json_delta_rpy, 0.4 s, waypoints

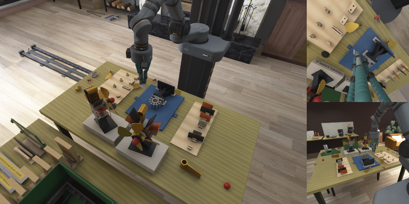R 572 -90 121, 0 -1 -100, -100 9 0, 9. Base. Camera 1176 342 745, -59 -35 -73, -52 85 1

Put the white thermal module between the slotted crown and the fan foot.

{"arm": {"position": {"x": -8.9, "y": 84.7, "z": 1.7}, "rotation": {"roll": 0.3, "pitch": -0.2, "yaw": 5.1}, "grip": 0.00}}
